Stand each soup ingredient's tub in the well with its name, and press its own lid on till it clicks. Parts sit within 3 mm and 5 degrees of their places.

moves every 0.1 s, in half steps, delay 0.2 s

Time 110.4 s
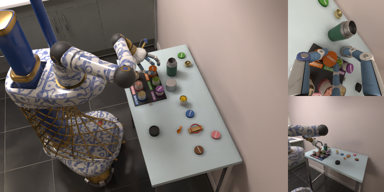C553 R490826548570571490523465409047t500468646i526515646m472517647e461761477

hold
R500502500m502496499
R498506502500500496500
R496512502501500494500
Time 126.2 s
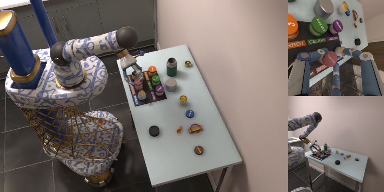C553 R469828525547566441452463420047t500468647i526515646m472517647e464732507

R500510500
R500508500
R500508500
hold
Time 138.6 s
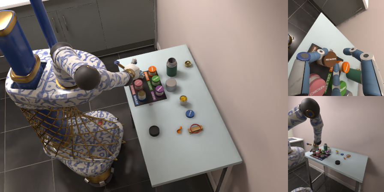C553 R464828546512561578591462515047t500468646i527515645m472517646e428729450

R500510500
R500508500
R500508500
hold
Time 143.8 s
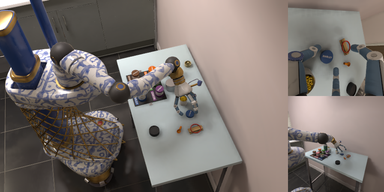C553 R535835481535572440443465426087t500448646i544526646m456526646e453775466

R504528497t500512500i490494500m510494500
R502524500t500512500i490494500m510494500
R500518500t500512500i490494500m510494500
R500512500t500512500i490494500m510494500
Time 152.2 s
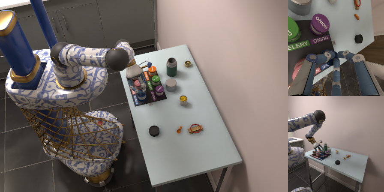C553 R474828509534577446448468421010t500487645i511506645m489508645e454732477

R478508578500488500500m499501501e539522573
R486520549500492500500e530528552
R496528520e517524524
R500532502e511526509
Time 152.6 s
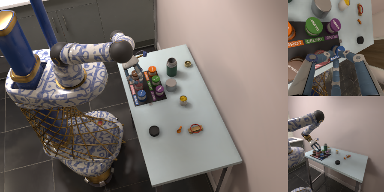C553 R470824524539577449455468417016t500484647i513508647m486508647e460733488

R500530500
R500530498
R498534498
R497530496t500495503m497498501
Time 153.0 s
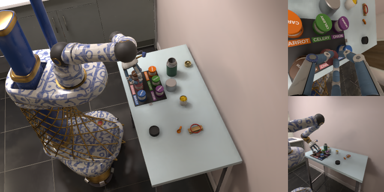C553 R469830527540576450456468416014t500486646i514508647m487509646e463738492

R495526493500500504500t500491504m495498502
Rm493498503
Rt500488506m491498503
R497516494t500487507m489498504
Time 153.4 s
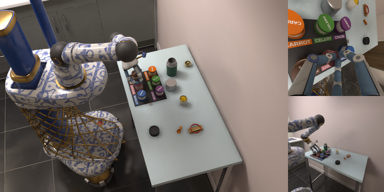C553 R470831527542576450456468416008t500493641i514508647m493511644e464739494

R497488494t500485508m488498505
R494458497500498504500t500484508m487497505e486468484
R490452529500488502500t500483507m487497503e492462515
R484468565500478500500t500499501m499499500e502458563
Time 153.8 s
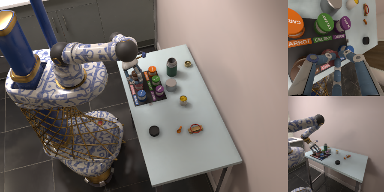C553 R469830527540576450456468416011t500489644i514508647m490509646e463738493

R482490582500472500500t500506498m504501498
R480506578500472500500t500508497m506501498
R486520549500482500500t500505498
R496528520500492500500
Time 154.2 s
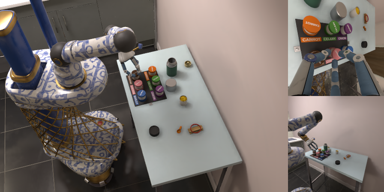C553 R466824537547576455468467411022t500479649i514508647m482507648e463731503

R500532502m501500500
R500532500
R500530500
R498534498e510530501
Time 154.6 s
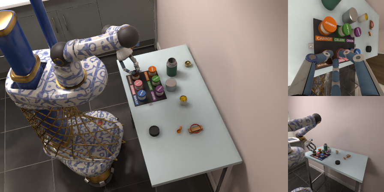C553 R465829544550576459476467409017t500483647i514508647m485508647e465735511

R498530496t500492504
R499526494t500490505m493499503
Rt500488506m490496504
Rt500485507m488496504
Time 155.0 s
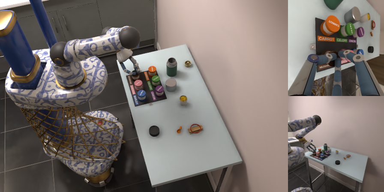C553 R465831545551576460475468409007t500494641i514508647m493511644e466738512

R499518492t500484508m487496505
R499488492t500482509m485496505
R503458494502498504500t500481509m485498505
R530452504502486500500t500481508m486498504e482458464
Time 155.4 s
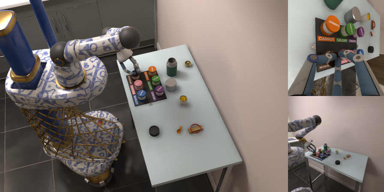C553 R465831545551576459475468409007t500493641i514508647m494510644e466738512

R555464511500474500500t500499501m499500500
R575484515500464500500t500508497m505501498
R580494518500460500500t500510496m507501498
R578504518500460498500e488492462
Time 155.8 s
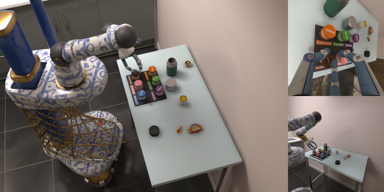C553 R471824545553577465485468407027t500473651i514508647m478507649e463730505

R569512516500466498500e496506467
R541520509500478498500
R516526504t500501500
R502532500
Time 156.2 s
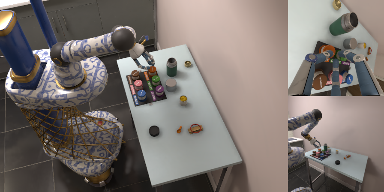C553 R485824549560577478507467406017t500483647i514508647m485508647e461728498

R500534500
R498532500
R498534498t500498501
R499532494t500494503
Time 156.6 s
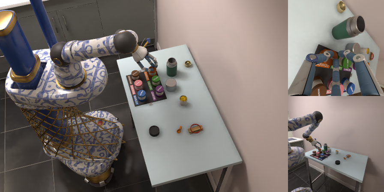C553 R489830551562576482513467406014t500486646i514508647m487509646e463732499

Rm495498502
Rt500488506
Rt500487507m492498503
R499520490t500485507m491498503
R499490490m490498504e494492487
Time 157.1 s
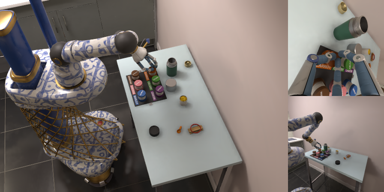C553 R489831552564575483513468406009t500492642i514508647m492511645e464733500

R500460486500500504500t500484507m489498504
R509452461500490502500t500485506m490497503
R516464433500482502500t500499501m499499500
R520488416500476500500t500506498m503500498e441464402
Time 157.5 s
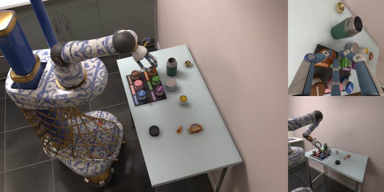C553 R489828550562576483513468406020t500480648i514508647m484509648e462730497

R520508420500478500500t500508497m505501498e448486411
R510520447500486500500e473506444
R503528478e500520480
R500532500t500501500e516530498
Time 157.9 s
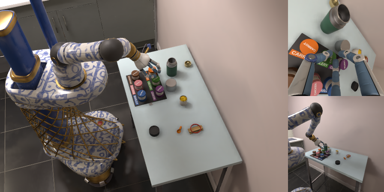C553 R492824535564577492527468409019t500481647i514508647m484508647e451722480

R500532502e518532502
R500530500e516532502
R500534498e516532500
R500530496t500495503
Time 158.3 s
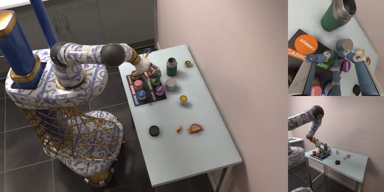C553 R493830533564576494529468410014t500486645i514508647m487509646e452727477

Rt500492504m495498502
Rt500490505m494498503
Rt500489506m493498504
R501518490t500486507m492498504
R501490490t500485508m490498504
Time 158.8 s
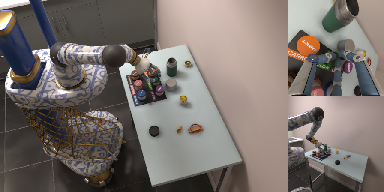C553 R493831534565576494529468410009t500492642i514508647m492511644e453729477

R504460484498500504500t500485507m489497504
R511454461t500486506m490497503e451446472
R516466435500496500500t500499500m499499500
R519488428500494500500t500506498m504501498
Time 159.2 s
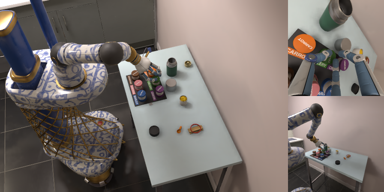C553 R493826532564577494530468410022t500478649i514508647m483508648e450724477

R511498457t500508497
R504502486
hold
R500500500
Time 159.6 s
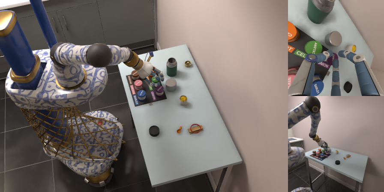C553 R496824521564577495532468411018t500482648i514508647m485508647e440718469

R500498498
R503496490500498500500
R504496480500496500500
R507502475
R507512475500496500500
